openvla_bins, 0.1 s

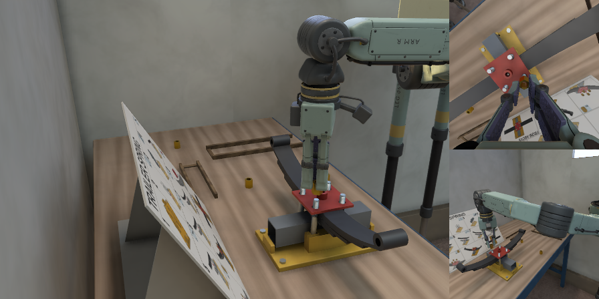R 165 50 777, 3 92 38, -29 37 -88, 17. Base. Camera 515, -3 -92 -39

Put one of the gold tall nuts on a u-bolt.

128 130 129 128 128 128 17 128 128 128
